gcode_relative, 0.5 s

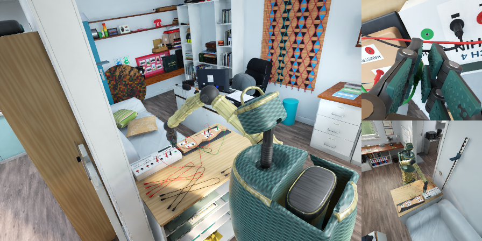R 914 -146 966, 20 -22 -96, 72 70 -1, 11. Base. Camera -257 654 1954, 69 -54 -48, -66 -74 -13

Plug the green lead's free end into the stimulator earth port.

G91 G1 X-0.5 Y1.3 Z-2.5 A-0.4 B-0.4 C0.2 S0.2
